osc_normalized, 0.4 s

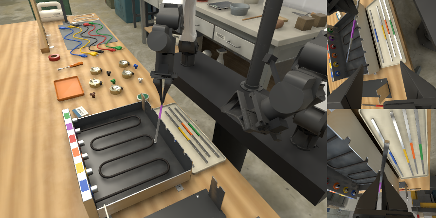R 351 -35 917, 31 38 -87, -81 58 -5, 5. L 265 197 987, 33 -53 -78, -84 22 -50, 75. Camera 660 512 1363, -39 -69 -61, -87 50 -1

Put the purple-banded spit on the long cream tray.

[-0.082, 0.035, -0.030, -0.093, -0.080, 0.437, 1.00, 0.000, 0.000, 0.000, 0.000, 0.000, 0.000, -1.00]
